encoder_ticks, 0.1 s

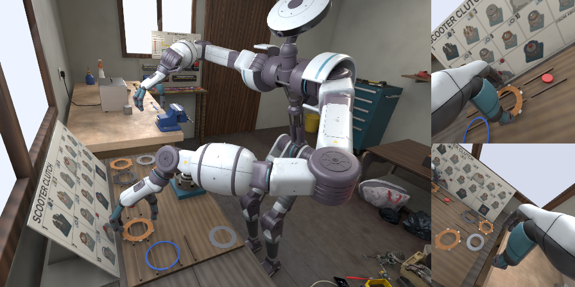R joints 145 82 -122 129 -115 63 -126, 600 -367 286, 0 1 -100, 100 0 0, 86, tips 22 5 153, 30 111 155, 6 112 154. L joints 89 39 -82 93 41 -61 57, 823 123 59, 0 1 -100, -99 10 0, 87, tips 21 -4 153, 30 -111 155, 6 -112 155. Torso joints 484. Base. Camera 953 734 647, -51 -74 -44, -84 53 8
3698,2980,657,3516,735,2761,615,86,22,5,153,30,111,155,6,112,154,3064,2495,1110,3107,2512,1355,2701,87,21,-4,153,30,-111,155,6,-112,155,484,0,0,2048

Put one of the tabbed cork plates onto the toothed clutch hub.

3698,2980,657,3516,735,2761,615,86,22,5,153,30,111,155,6,112,154,3053,2492,1110,3100,2499,1365,2705,87,21,-5,153,30,-112,155,6,-111,155,484,0,0,2048
